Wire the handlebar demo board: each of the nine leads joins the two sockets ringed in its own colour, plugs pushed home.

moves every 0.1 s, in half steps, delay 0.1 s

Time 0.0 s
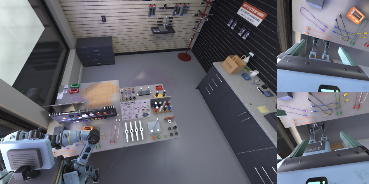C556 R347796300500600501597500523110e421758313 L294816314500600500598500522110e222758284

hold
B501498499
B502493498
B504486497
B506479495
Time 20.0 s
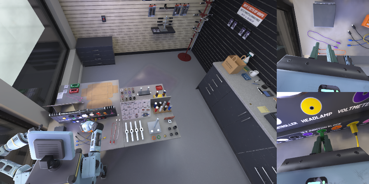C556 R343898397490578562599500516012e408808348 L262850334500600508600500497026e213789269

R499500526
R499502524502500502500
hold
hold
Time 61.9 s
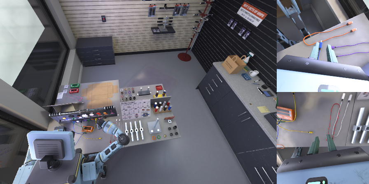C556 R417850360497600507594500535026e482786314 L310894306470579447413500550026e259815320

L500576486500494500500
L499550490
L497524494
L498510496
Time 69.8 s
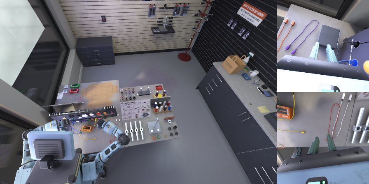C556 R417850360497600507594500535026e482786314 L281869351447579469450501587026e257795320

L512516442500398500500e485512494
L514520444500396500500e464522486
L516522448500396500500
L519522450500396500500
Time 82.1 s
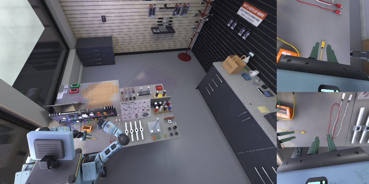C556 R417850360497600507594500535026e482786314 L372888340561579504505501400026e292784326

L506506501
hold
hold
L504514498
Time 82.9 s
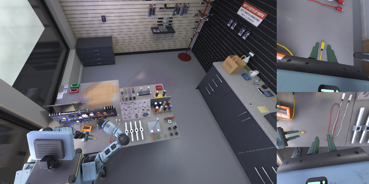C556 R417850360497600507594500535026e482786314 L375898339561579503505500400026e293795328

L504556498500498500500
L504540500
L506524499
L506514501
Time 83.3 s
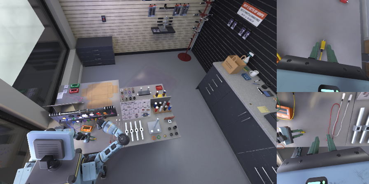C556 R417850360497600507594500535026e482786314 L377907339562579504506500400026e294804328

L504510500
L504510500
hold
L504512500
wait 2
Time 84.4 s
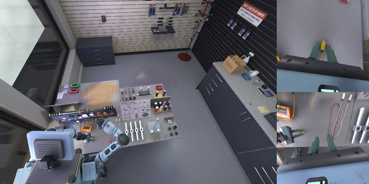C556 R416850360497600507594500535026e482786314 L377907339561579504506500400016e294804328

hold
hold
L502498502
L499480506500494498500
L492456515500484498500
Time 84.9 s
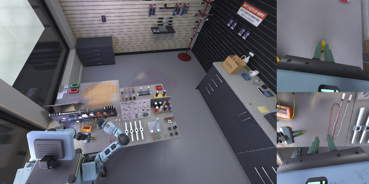C556 R417850360497600507594500535026e482786314 L377907339561579504507500400012e294803328

L479430530500464500500
L471416545500446500500e421482494
L460420559500430500500
L453430569500418500500
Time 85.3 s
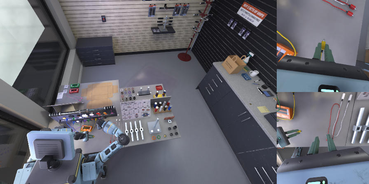C556 R417849360497600507594500535026e482786314 L372891347557579522537500407012e278800327

L448442578500410500500
L445450584502410502500
L441462587502410502500e512500503
L439470591502412502500e527496507
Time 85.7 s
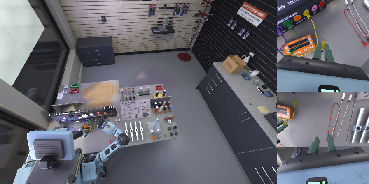C556 R417850360497600507594500535026e482786314 L361879364531579552586500448012e274803326

L442478593502418502500
L447488588500426502500
L460502579502444500500
L475516569502464500500
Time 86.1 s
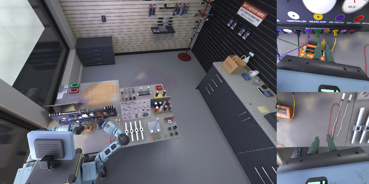C556 R417850360497600507594500535026e483787314 L349875383497579561600500504012e282804328

L486514554500482502500
L492504539
L497500525
L498502516
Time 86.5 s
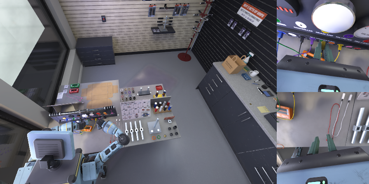C556 R417850360497600507594500535026e483787314 L346878393489579560599501516012e286807328

L499500510
L499500506
hold
L500500502
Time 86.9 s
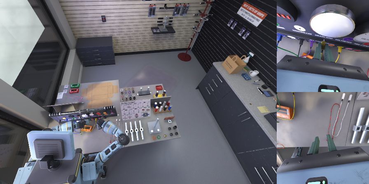C556 R417850360497600507594500535026e483787314 L346878395489579560599501516012e287807328

hold
hold
L499500510502500500500
L498500518
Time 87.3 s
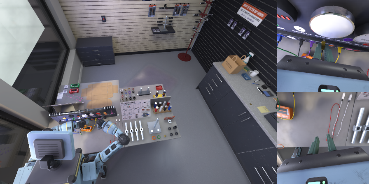C556 R417850360497600507594500535026e483787314 L345878396490579561599501516012e287807328

L498500520
L500500520
L498500518
L498498518
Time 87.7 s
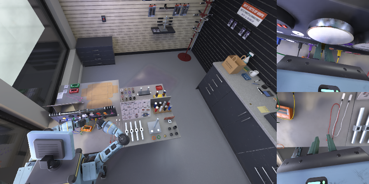C556 R417850360497600507594500535026e482787314 L345878400489579560599501516012e289808328

L498498522
L497500526
L497500525
hold
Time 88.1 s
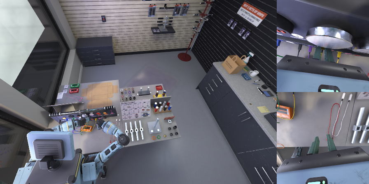C556 R417849359497600507594500535026e482787314 L345878402489580559599501516012e290809328

hold
L497500510
L497500506504500500514
L496500504
hold
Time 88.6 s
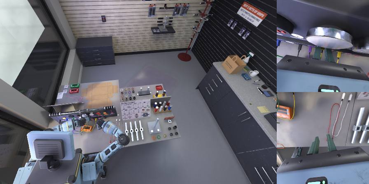C556 R417850360497600507594500535026e483787314 L344878402489579560599501517026e289809328

hold
L502496496
L502482486
L503466470
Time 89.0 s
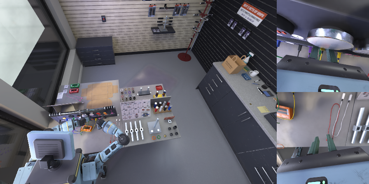C556 R417850360497600507594500535026e483787314 L345876401489579561599501516026e288807328

L496452446500494500500
L482448426500486500500
L454464410500472500500
L429488403500460500500
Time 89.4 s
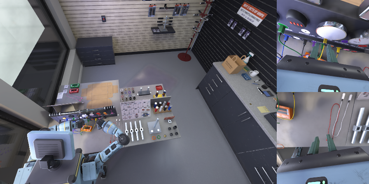C556 R417850360497600507594500535026e483787314 L340867386483578560596500527026e280799327

L415502403500454500500
L409506401500452500500
L409510399498450500500
L409514399498450500500
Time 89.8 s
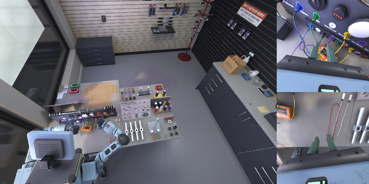C556 R417850360497600507594500535026e483787314 L324867368467578553585500553026e269799325

L411516399498450500500e454504485
L411518399498450500500e460490484
L411520399500450500500e464478484
L412526397498450502500e460488482
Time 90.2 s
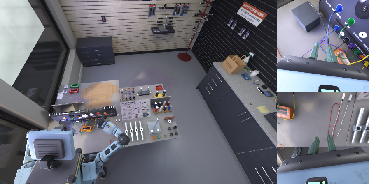C556 R417850360497600507594500535026e482786314 L305870347452579538561499580026e259797321

L415526399498450502500e453510479
L415530399498452500500
L415534399498452500500
L417532398500452500500
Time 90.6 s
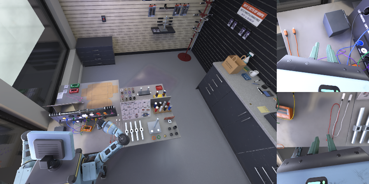C556 R417850360497600507594500535026e482786314 L287876325442579518529500596026e247801315

L419532400500452500500
L423532404500454500500
L437526420498462502500
L454520443498474502500
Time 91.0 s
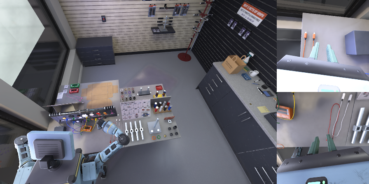C556 R417850360497600507594500535026e482786314 L269884303439579496492500600026e232808303

L467520469500486500500
L473522489e482502478
L480518498
L488512499
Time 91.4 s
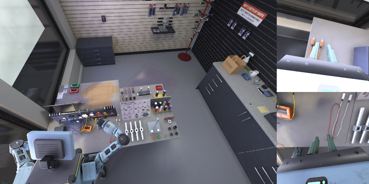C556 R417850360497600507594500535026e482786314 L263887298439579492486500599026e227809297

L494506499
L498502500
hold
hold
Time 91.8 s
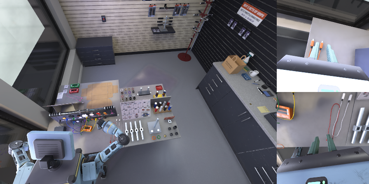C556 R417850360497600507594500535026e482786314 L262889298439579492486500599026e227809297

L498522500500502500500
L494548499498504500500
L490574497498504500500
L488586499500506502500
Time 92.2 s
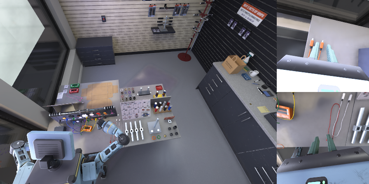C556 R417850360497600507594500535026e482786314 L261898298439579492488500599026e228814297

L490566497
L492534499
L494514501
L496506498
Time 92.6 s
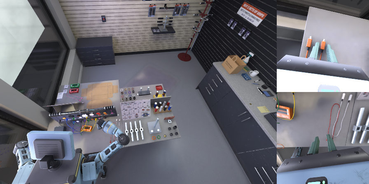C556 R417850360497600507594500535026e482786314 L259907298438578494490500600026e230820298

L498506498
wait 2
L498504498
L498502498500500498474
hold
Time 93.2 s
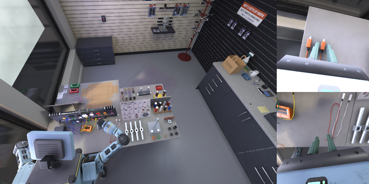C556 R417850360497600507594500535026e482786314 L259907298438578494490500600021e229820297

hold
hold
L498498500
L503478508498506500500
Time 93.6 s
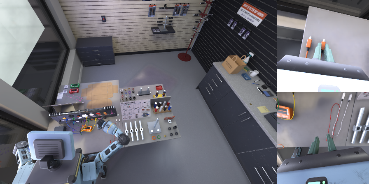C556 R417850360497600507594500535026e482786314 L259907298438579494491500600012e229819297

L510454517498512500500
L527432529500520500500
L544418537500524500500
L561418546500526500500
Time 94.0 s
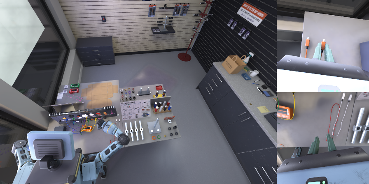C556 R417850360497600507594500535026e482786314 L264894304439579502504500600012e231812300

L574426548500526500500
L582432549500526500500
L584432549500524500500e577444562
L586436551500524500500e591420561
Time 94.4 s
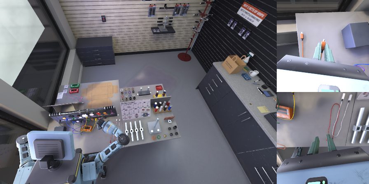C556 R417850360497600507594500535026e482786314 L281879314440579514523500597012e243803313

L588440555500524500500e594420548
L591448557500526500500e594426536
L593460556500526500500e596438530
L595468560500526500500e587460523
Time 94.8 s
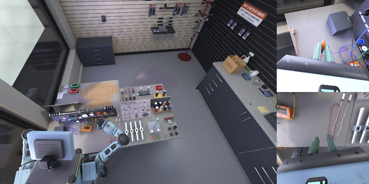C556 R417850360497600507594500535026e482786314 L300867326443578525541500591012e264787322

L599476562500526500500e577484520
L599484564500526498500e574492514
L599496564500524498500e574504514
L600502568502524500500
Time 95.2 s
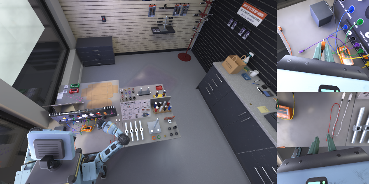C556 R417849360497600507594500535026e482786314 L322863339449579535557501582012e281785325

L598514566500526500500
L598512570502528500500
L596516572502528498500
L589520577500532498500e555534502
